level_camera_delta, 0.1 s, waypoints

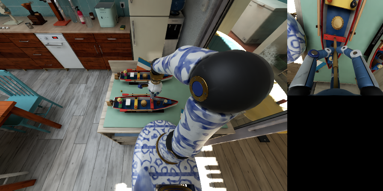R 67 554 364, -1 100 1, 34 0 94, 5, tips 0 -10 146, 10 6 146, -8 5 147. Base. Head 0 57. Camera 1594, 0 84 55, 100 0 0

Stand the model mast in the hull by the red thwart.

R500507500500500499495t500507496i490494494m511494494 B500499500
